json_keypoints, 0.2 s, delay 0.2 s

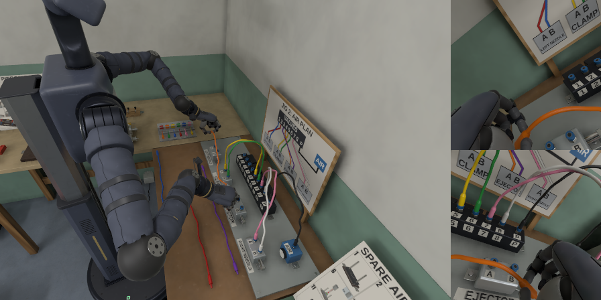R 399 -318 107, 22 6 -97, 87 -46 17, 0, tips 18 35 106, 19 55 108, 6 45 63, -10 43 56, -22 42 51. L 517 80 146, 15 -8 -98, -98 12 -16, 1, tips 17 -35 106, 19 -56 108, 7 -45 62, -10 -43 56, -22 -42 51. Base. Camera 97 -815 843, 38 68 -63, 89 -46 4
{"right": {"points": [372.7, -324.9, 223.7, 390.1, -313.4, 105.1, 407.5, -322.6, 108.5], "thumb": [17.9, 35.0, 105.8], "index": [18.6, 55.2, 108.3], "middle": [6.1, 44.7, 63.1], "ring": [-10.3, 42.8, 56.1], "little": [-21.9, 41.6, 50.9]}, "left": {"points": [498.4, 90.2, 263.8, 506.5, 81.4, 144.0, 526.8, 78.9, 147.3], "thumb": [17.2, -34.8, 105.8], "index": [19.1, -56.0, 107.8], "middle": [6.5, -44.9, 62.5], "ring": [-10.5, -42.7, 56.1], "little": [-21.9, -41.6, 51.3]}, "base": [0.0, 0.0, 0.000]}

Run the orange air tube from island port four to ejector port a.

{"right": {"points": [370.6, -327.9, 240.5, 405.5, -298.4, 129.1, 420.5, -311.6, 132.1], "thumb": [20.4, 54.1, 94.3], "index": [23.5, 36.8, 94.5], "ring": [-10.5, 43.4, 56.5], "little": [-21.3, 41.7, 51.2]}, "left": {"points": [528.5, 71.5, 286.8, 525.4, 34.4, 172.2, 545.4, 30.5, 174.8], "thumb": [19.2, -43.8, 101.8], "index": [19.8, -47.2, 103.2], "middle": [6.5, -44.4, 62.9], "ring": [-10.7, -42.9, 55.8], "little": [-21.4, -41.6, 51.3]}}
